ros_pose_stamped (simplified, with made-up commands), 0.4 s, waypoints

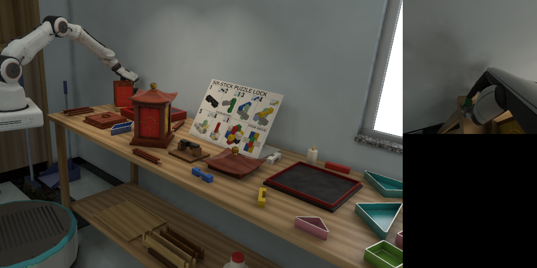R 813 333 49, 9 13 -99, 93 -37 4, 9, tips 21 44 177, 22 85 179, 9 63 92, -14 60 82, -31 59 74. Base. Camera -137 -1795 585, 55 77 -33, 82 -57 5
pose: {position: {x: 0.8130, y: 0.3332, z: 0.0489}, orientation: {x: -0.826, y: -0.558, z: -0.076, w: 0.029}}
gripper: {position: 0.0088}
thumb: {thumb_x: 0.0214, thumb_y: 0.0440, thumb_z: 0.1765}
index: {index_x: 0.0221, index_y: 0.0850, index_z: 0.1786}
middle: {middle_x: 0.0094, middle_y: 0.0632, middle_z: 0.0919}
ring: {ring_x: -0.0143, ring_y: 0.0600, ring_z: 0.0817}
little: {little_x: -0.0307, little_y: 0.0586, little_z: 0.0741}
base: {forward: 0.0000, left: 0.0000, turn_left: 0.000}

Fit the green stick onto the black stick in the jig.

pose: {position: {x: 0.8123, y: 0.3314, z: 0.0632}, orientation: {x: -0.826, y: -0.559, z: -0.075, w: 0.029}}
gripper: {position: 0.0000}
thumb: {thumb_x: 0.0216, thumb_y: 0.0485, thumb_z: 0.1755}
index: {index_x: 0.0225, index_y: 0.0802, index_z: 0.1774}
middle: {middle_x: 0.0094, middle_y: 0.0624, middle_z: 0.0948}
ring: {ring_x: -0.0143, ring_y: 0.0590, ring_z: 0.0838}
little: {little_x: -0.0297, little_y: 0.0576, little_z: 0.0762}
base: {forward: 0.0000, left: -0.0001, turn_left: 0.000}
